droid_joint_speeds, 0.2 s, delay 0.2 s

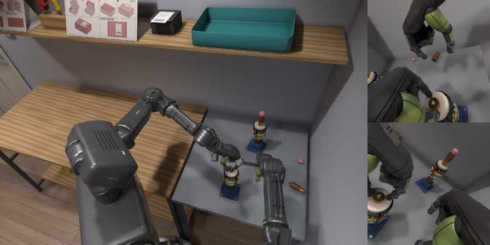R joints 84 19 -88 76 84 -52 6, 563 36 988, -5 3 -100, 60 80 0, 35, tips 15 12 125, 15 81 125, 6 43 74, -10 40 66, -22 39 59. L joints 86 49 -99 117 51 -55 72, 484 114 964, -3 -18 -98, -98 21 -1, 15, tips 15 -26 125, 16 -66 125, 7 -45 63, -10 -43 56, -22 -42 51. Torso joints 463. Base. Camera 160 -393 1889, 18 67 -72, 92 -37 -11

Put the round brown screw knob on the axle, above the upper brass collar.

[-0.01, 0.00, 0.00, 0.00, 0.00, 0.01, 0.00, 0.63, 0.000, 0.000, 0.000, 0.000, 0.000, 0.000, 0.000, 0.000, 0.000, 0.000, 0.000, 0.000, 0.000, 0.000, 0.000, 0.21, 0.38, 0.05, 0.07, 0.41, 0.04, -0.42, 0.81, 0.000, 0.000, 0.000, 0.000, 0.000, 0.000, -0.003, -0.002, 0.006, 0.000, 0.000, 0.000, 0.000, 0.000, 0.000, 0.005, 0.000, 0.000, 0.00]
